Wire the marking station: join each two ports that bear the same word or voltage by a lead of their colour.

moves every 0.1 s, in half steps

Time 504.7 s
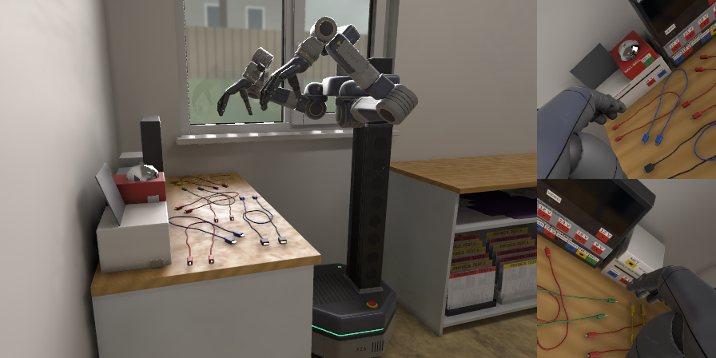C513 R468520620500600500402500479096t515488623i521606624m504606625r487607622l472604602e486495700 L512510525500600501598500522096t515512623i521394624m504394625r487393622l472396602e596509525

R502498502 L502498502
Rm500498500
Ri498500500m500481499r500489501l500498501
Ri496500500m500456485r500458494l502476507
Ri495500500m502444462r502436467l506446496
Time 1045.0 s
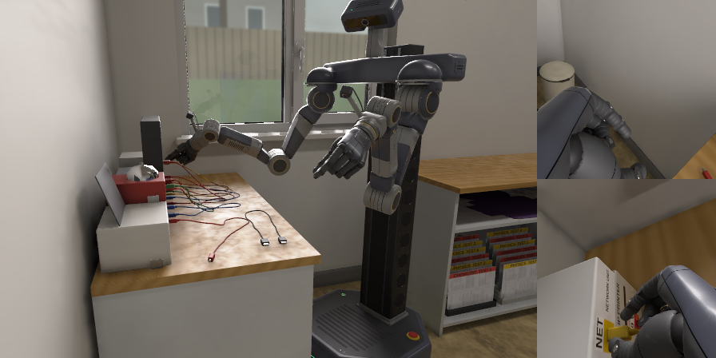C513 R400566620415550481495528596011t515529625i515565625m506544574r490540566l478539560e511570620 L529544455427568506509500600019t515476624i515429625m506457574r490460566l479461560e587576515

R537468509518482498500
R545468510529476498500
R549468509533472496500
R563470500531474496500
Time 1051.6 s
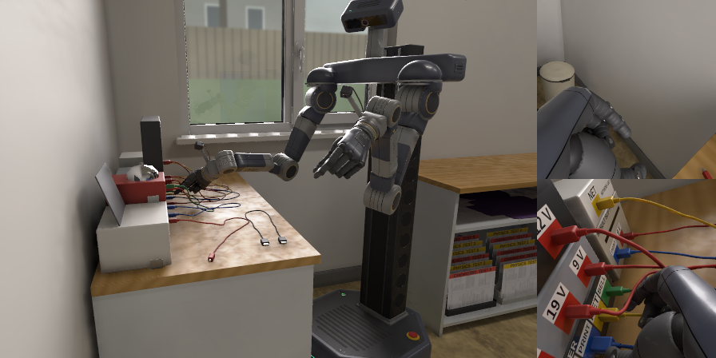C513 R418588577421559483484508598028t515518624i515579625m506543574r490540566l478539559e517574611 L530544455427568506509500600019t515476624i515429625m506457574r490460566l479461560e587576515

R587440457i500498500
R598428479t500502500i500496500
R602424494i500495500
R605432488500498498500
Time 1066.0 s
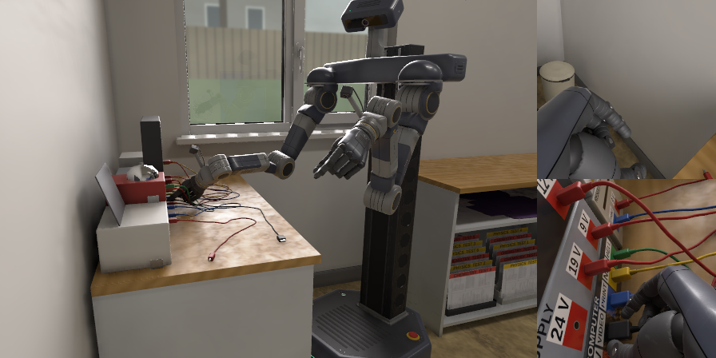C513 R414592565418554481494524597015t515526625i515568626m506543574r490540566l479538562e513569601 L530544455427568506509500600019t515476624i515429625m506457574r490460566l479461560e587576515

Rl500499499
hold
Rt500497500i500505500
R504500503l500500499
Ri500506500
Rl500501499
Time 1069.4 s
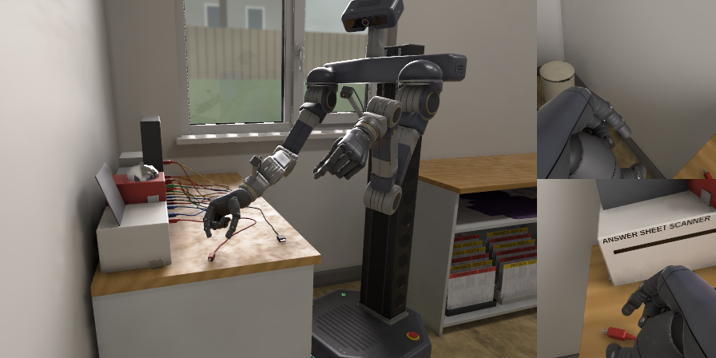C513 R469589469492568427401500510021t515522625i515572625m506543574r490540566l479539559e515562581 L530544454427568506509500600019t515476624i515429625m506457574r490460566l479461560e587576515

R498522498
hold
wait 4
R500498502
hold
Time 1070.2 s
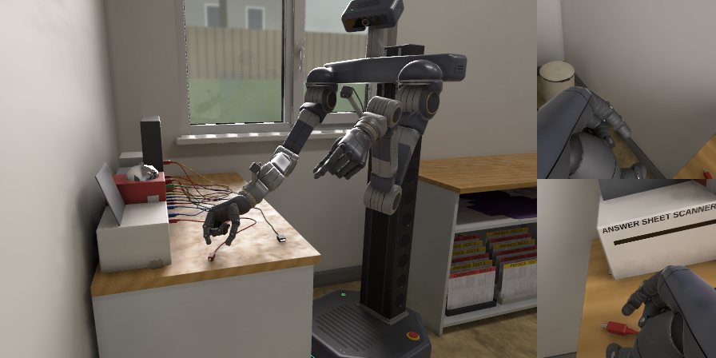C513 R469592468492568427401500510021t515522625i515572625m506543574r490540566l479539559e515562580 L530544454427568507509500600019t515476624i515429625m506457574r490460566l479461560e587576515

hold
hold
R492506497t500505500i500495500
R485516494
R485522494t500505500i500495500
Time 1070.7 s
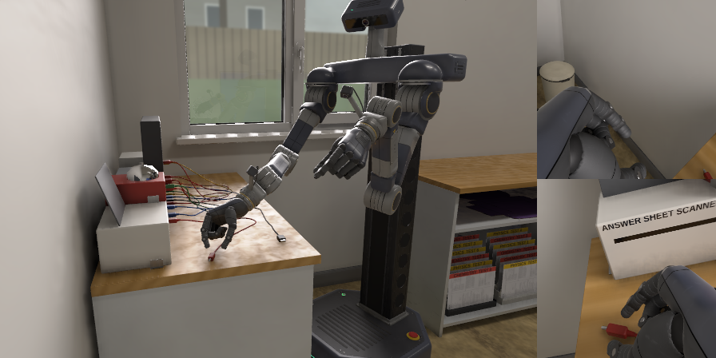C513 R467594467492568427401500510015t515526625i515568625m506543574r490540566l479539559e515561579 L530544454427568506509500600019t515476624i515429625m506457574r490460566l479461560e587576515

R487524494500500500500t500505500i500495500
R492522497t500505500i500495500
R498520500t500505500i500495500e495492493
Rt500505500i500494500
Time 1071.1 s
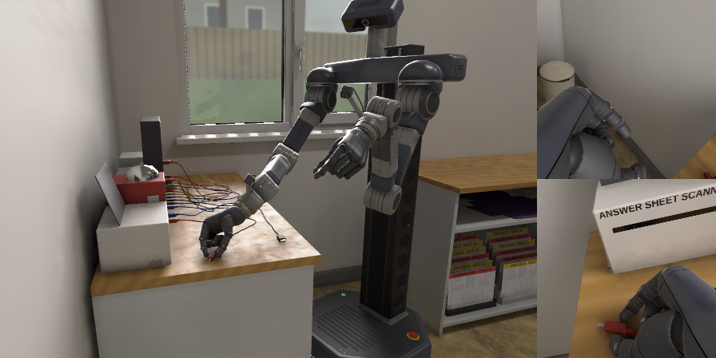C513 R465599466492568427401500510006t516532625i515563626m506543574r490540566l479539559e515559577 L530544454427568507509500600019t515476624i515429625m506457574r490460566l479461560e587576515

R499502504t500505500i501495500
Rt499505500i500494500
Ri500498500
Rt500508497i501491497m500500499r500500499l500500499
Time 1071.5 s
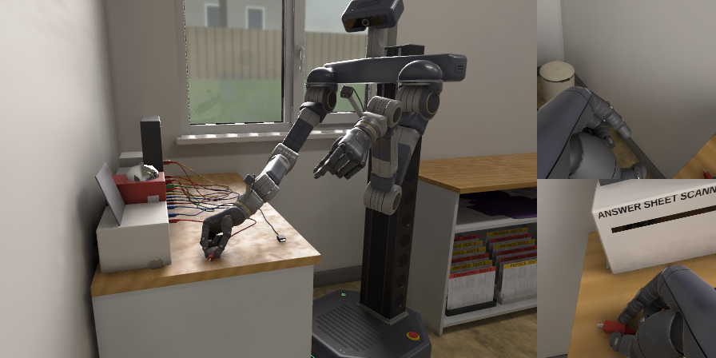C513 R465599466492568427401500510002t516534625i515559626m506543574r490540566l479539559e514559577 L530544455427568506509500600019t515476624i515429625m506457574r490460566l479461560e587576515

Rt501516494i503484494m500500497r500500497l500500497
Rl501500497
R502498502t500510496i502491496m500500497r500500497
R500496502m500500497r500500497l501501498
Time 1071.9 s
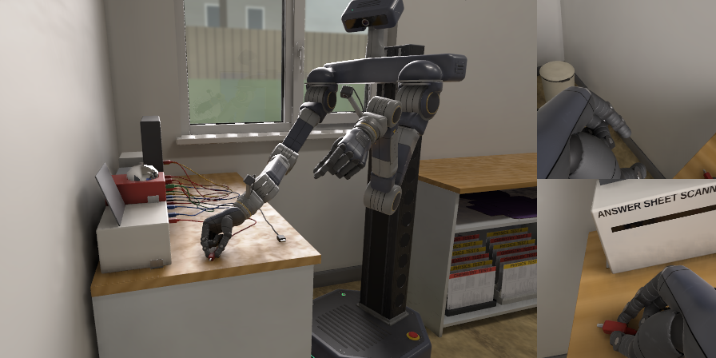C513 R465599466492568427401500510001t516535624i516558625m506544571r490540563l479539556e514559577 L530544454427568507509500600019t515476624i515429625m506457574r490460566l479461560e587576515

Rm500500497l501500498
R500494502t500510497i501490497m500500497r500500497l500500498
R502484502m500500497r500500497l500500498
R501472506
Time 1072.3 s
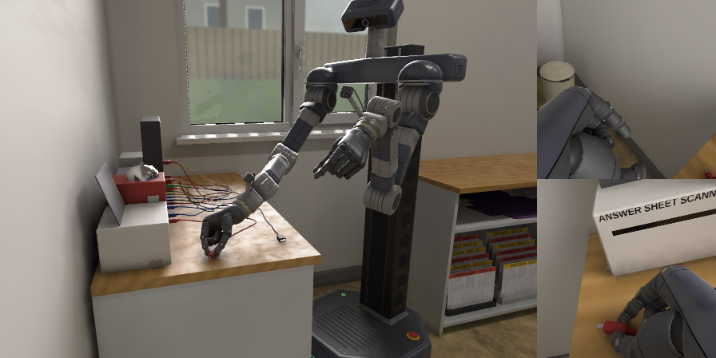C513 R465597466492568427401500510001t515535624i516558625m506544567r490540559l479540554e514559577 L530544454427568507509500600019t515476624i515429625m506457574r490460566l479461560e587576515

R498450516500504500500m500500497r500501497l500501498
R495428525500508500500
R489408539500512500500t501511497i501489496m500500497l500501498
R483398548500516500500t502513496i502487495m500501498r499501499
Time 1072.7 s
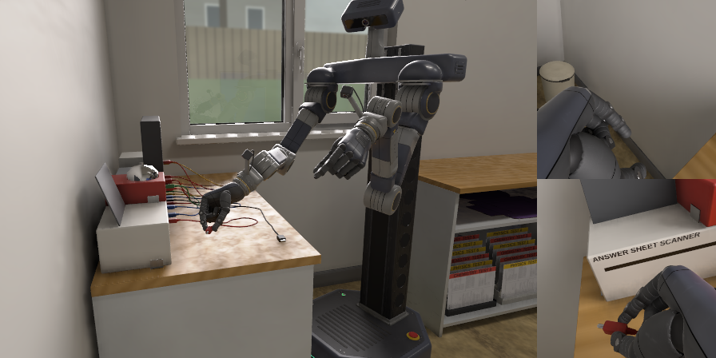C513 R463581473487568428402500517001t515535624i516558625m506544564r490541557l479541552e512560581 L530544454427568507509500600019t515476624i515429625m506457574r490460566l479461560e587576515

R481392552500518500500t502516495i503485494l500501499e481488507
R481390552500520500500t502518493i503483493m500501499r500502499e478482501
R481392554500520500500t502520492i503481492e476478495
R480396556500522500500t502522491i503479491e479476493
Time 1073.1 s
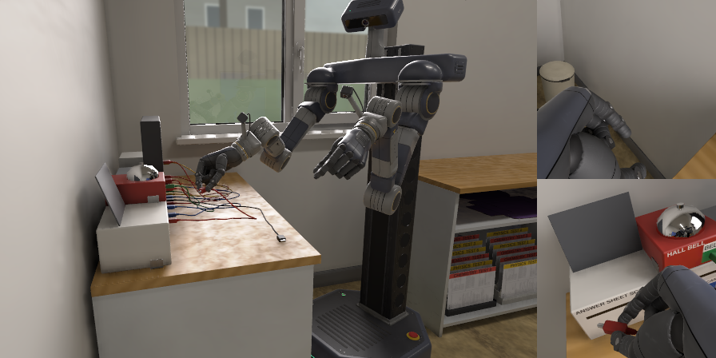C513 R458558484477568431405500532001t516536624i516558625m506545563r490543556l478542551e508557582 L530544454427568507509500600019t515476624i515429625m506457574r490460566l479461560e587576515

R474420573500528500500e484484502
R471450593500534500500e488498515
R469476607500538500500t506519493i493480490
R467492613500542500500t507516494i490486493
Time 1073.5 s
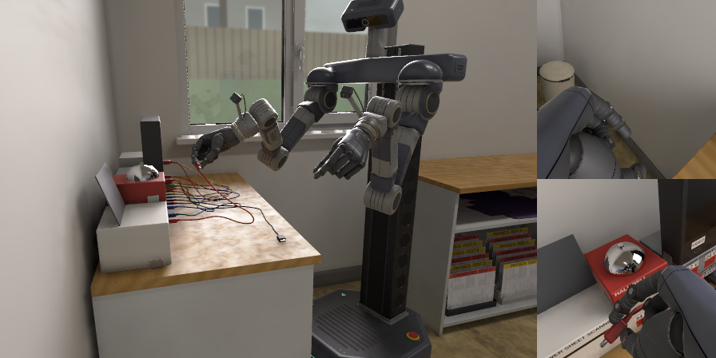C513 R451548505460568439416501555000t507542621i524555625m506545563r490543556l478542551e506557585 L530544455427568507509500600019t515476624i515429625m506457574r490460566l479461560e587576515

R466500615502544500500i492484493
R468500615502542502500t511517494i500479491
R468500615500542502500e496512530
R464502614500544500500t509520493i505477490e492508529
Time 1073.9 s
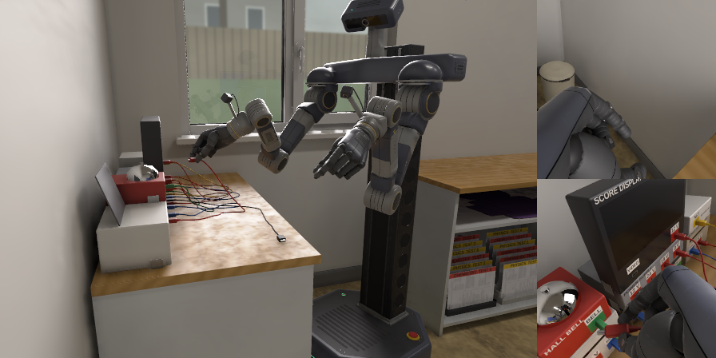C513 R443548530443568454438500578000t507537623i516557625m506545563r490543556l478542551e506561591 L530544455427568507509500600019t515476624i515429625m506457574r490460566l479461560e587576515

R461508610500544500500e496508528
R460522604500542500500t507521492i504478490e500510528
R453544593502538500500
R447562582502534500500t505514496i503484494
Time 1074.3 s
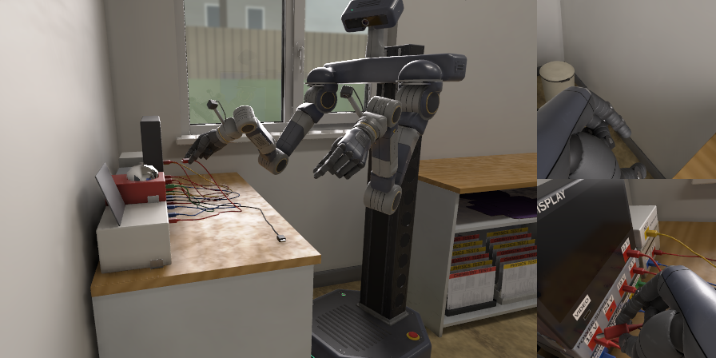C513 R433555552432568473463500593000t506538623i519555625m506545563r490543556l478542551e506564598 L530544455427568506509500600019t515476624i515429625m506457574r490460566l479461560e587576515

R446572573500530500500t505509498i499492497r499501499
R447574563500526500500t506510498i499492497
R460572539500518500500t507513496i501489495
R474564515t506516495i502485494
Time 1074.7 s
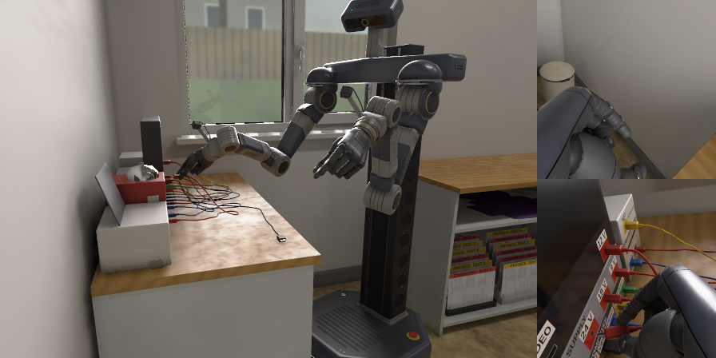C513 R422572564429569485479500598000t506537623i517556625m506545563r490543555l478542551e508566601 L530544455427568506509500600019t515476624i515429625m506457574r490460566l479461560e587576515

R486546500500502500500t506518494i503483493
R494528499t505515495i502486495
R498510498t505513496i501489496
Rt507509498i498494498
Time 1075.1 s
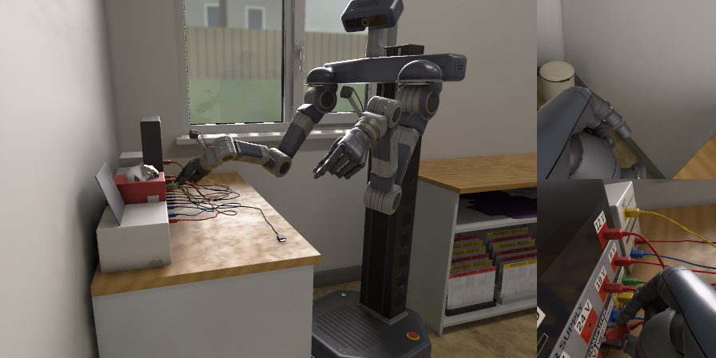C513 R420577563429569485480500598000t504538622i518556625m506545563r490543555l478542551e509567601 L530544455427568506509500600019t515476624i515429625m506457574r490460566l479461560e587576515

Rt508508498i499493497
R502498500i500492497
Ri501490496
hold
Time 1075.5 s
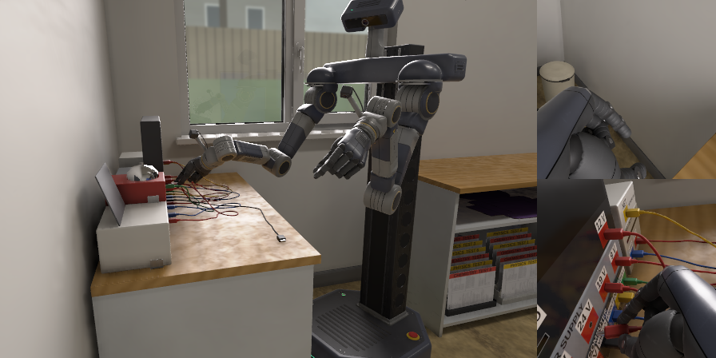C513 R420577563429569485480500598000t507536623i517557625m506545563r490543555l478542551e509567601 L530544455427568506509500600019t515476624i515429625m506457574r490460566l479461560e587576515

hold
R504498501
hold
R502498500
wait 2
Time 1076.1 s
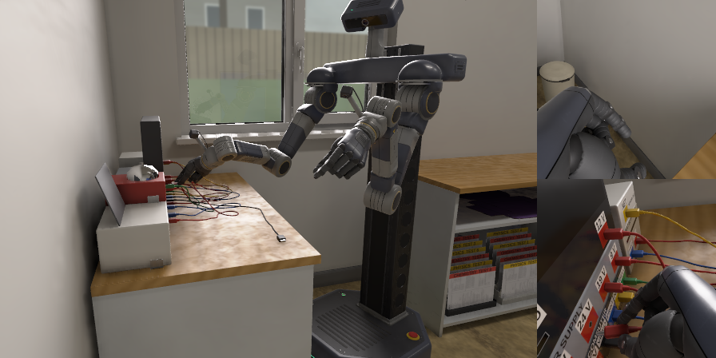C513 R421577563429569485480500598000t507536623i517557625m506545563r490543555l478542551e509567601 L530544455427568506509500600019t515476624i515429625m506457574r490460566l479461560e587576515

R500498500500508498500
R498498502501516496500
R494498501503522494500
R494498501503526494500
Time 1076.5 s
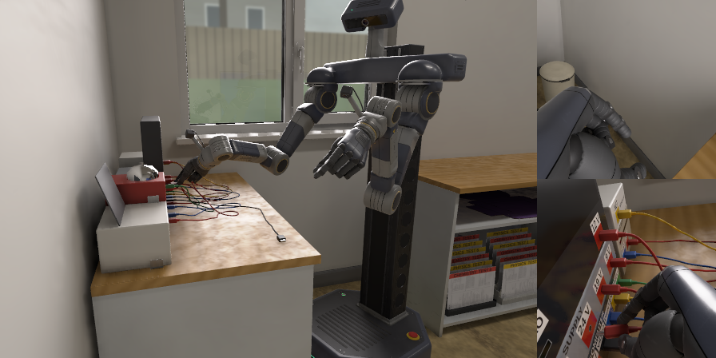C513 R420577564429571493490499599000t507536623i517557625m506545563r490543555l478542551e506563597 L530544455427568506509500600019t515476624i515429625m506457574r490460566l479461560e587576515

R496498499501522494500
R498498502501516494500
hold
R502496502500502500500
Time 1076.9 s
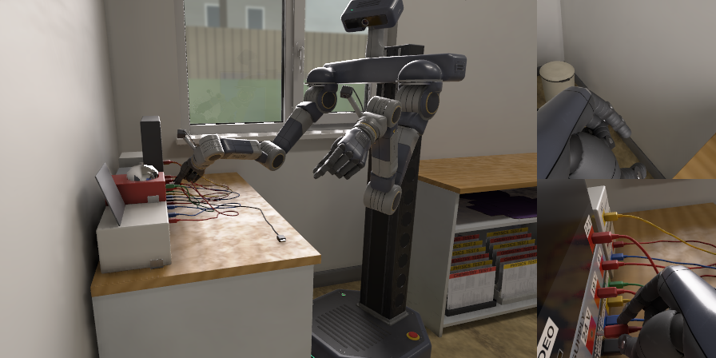C513 R419577564432573502502499600000t507536623i517557625m506545563r490543555l478542551e503558592 L530544455427568506509500600019t515476624i515429625m506457574r490460566l479461560e587576515

hold
hold
R498500500
R494502499
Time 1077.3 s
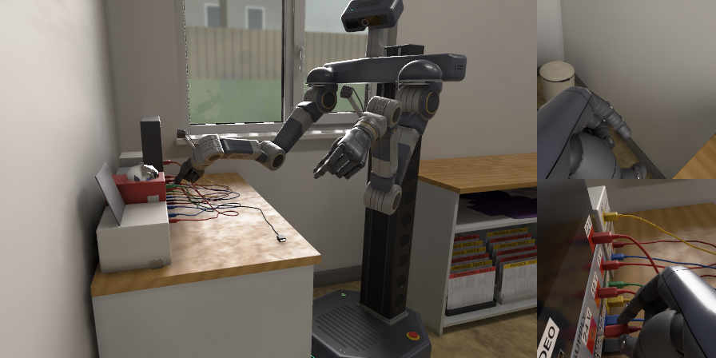C513 R418577564432573502502499600000t507536623i517557625m506545563r490543555l478542551e503558591 L530544455427568506509500600019t515476624i515429625m506457574r490460566l479461560e587576515

R492500499
R494500499
R494498499
R496498497
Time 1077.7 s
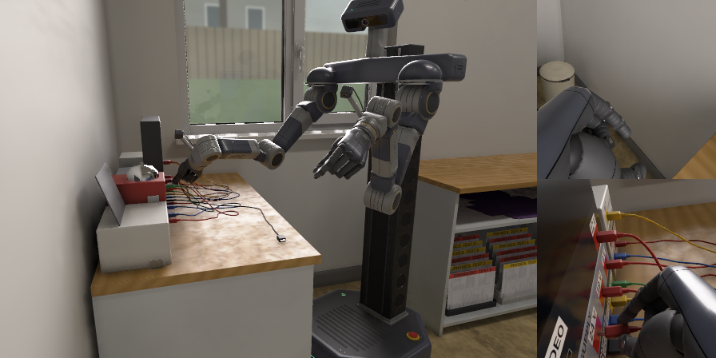C513 R417577563432573503502499600000t506537623i517557625m506545563r490543555l478542551e502557591 L530544455427568506509500600019t515476624i515429625m506457574r490460566l479461560e587576515

R498498498498492502500
R500500498497482506500t504512497i501488496e506520527
R502502500499476510500t504514496i502485495
R502502500498474512500t504516495i503483494
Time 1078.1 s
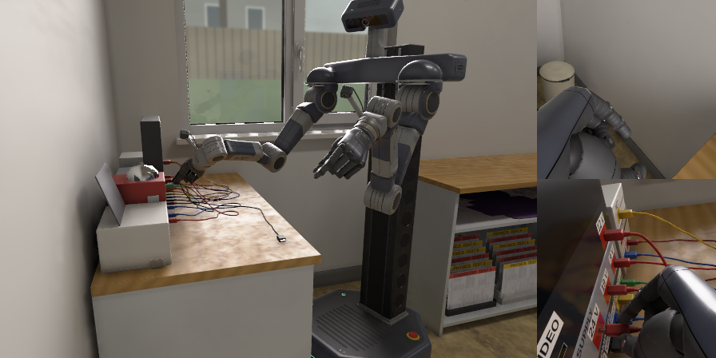C513 R417578563429570493490500599000t506537623i516558626m506545563r490543555l478542551e504561596 L530544455427568507509500600019t515476624i515429625m506457574r490460566l479461560e587576515

R504502499497474510500t504518494i504480492
R505500497497478508500t503519493i503478490
R505500497499486506500t504519492
Rt514510498i497489495
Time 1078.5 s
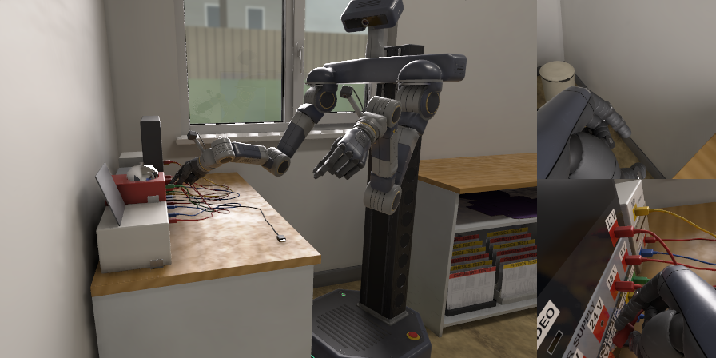C513 R417578562427566483477500597000t497545619i519549623m506545563r490543555l478542551e508566602 L530544455427568506509500600019t515476624i515429625m506457574r490460566l479461560e587576515

Rt517503502i498496499
hold
Ri500495498
Rt513511498i501491497
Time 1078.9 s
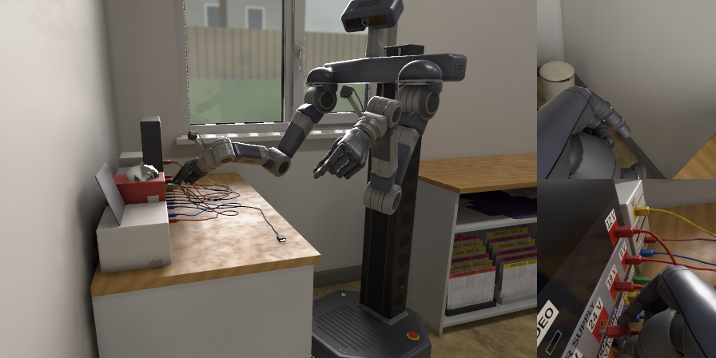C513 R417578562427566483477500597000t506536624i516556626m506545563r490543555l478542551e508567602 L530544455427568506509500600019t515476624i515429625m506457574r490460566l479461560e587576515

Rt508513497
R500500502t505513496
hold
hold
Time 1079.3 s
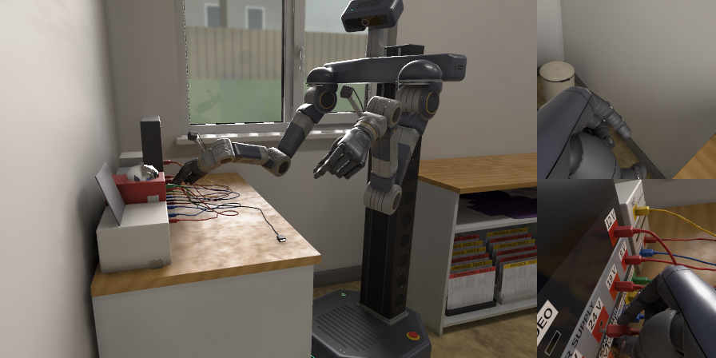C513 R417578562427566483477500597000t505536623i516557626m506545563r490543555l478542551e508567602 L530544455427568506509500600019t515476624i515429625m506457574r490460566l479461560e587576515

R502498502t505512497i502488495
hold
R506498503t506510498i502489496
R512498504t507510498i501491497
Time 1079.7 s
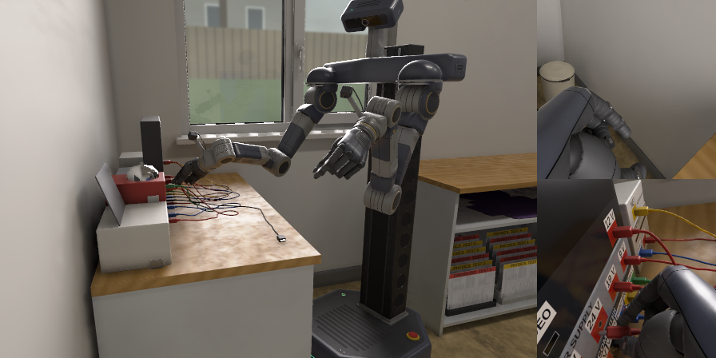C513 R418578562427566482477500597000t504536623i516555625m506545563r490543555l478542551e509567602 L530544455427568506509500600019t515476624i515429625m506457574r490460566l479461560e587576515

R516498504t508509498i501493498r500500501
R515498506m500500501r500499501l500500501
hold
R506500503m500500502r500499501
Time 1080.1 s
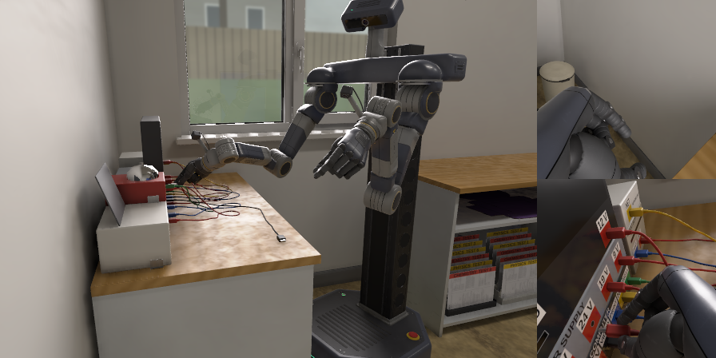C513 R420578563427566483477500597001t506535624i516557626m506545563r490542557l478542552e510568603 L530544455427568506509500600019t515476624i515429625m506457574r490460566l479461560e587576515

Rt506509499
Rt506508499i501492498r500500501l501499501
Rm500499501
Rr500500501
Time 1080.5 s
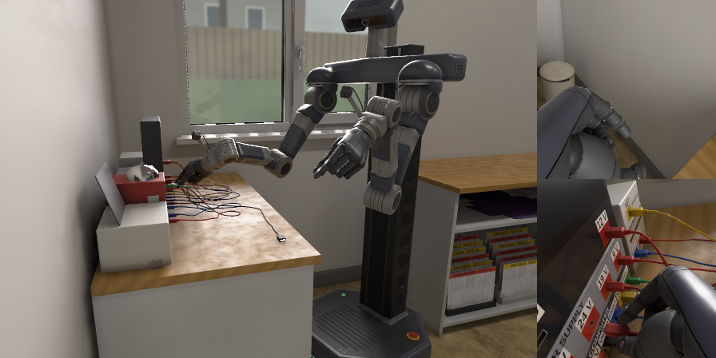C513 R420578563427566483477500597001t507535624i516557626m507544565r490542558l478541552e510568603 L530544455427568506509500600019t515476624i515429625m506457574r490460566l479461560e587576515

Ri501492497
hold
R502498500
R510494501
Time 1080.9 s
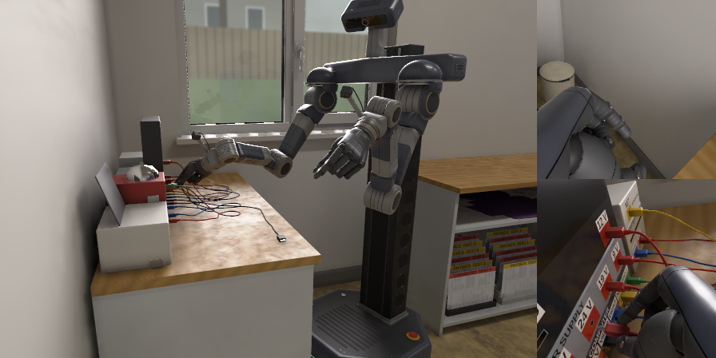C513 R420578563427566483477500597001t508534625i516557626m507544565r490542558l478541553e510568603 L530544455427568506509500600019t515476624i515429625m506457574r490460566l479461560e587576515

R520486503500498498500
R537476507501496496500
R557468510501496496500
R574462506501494494500
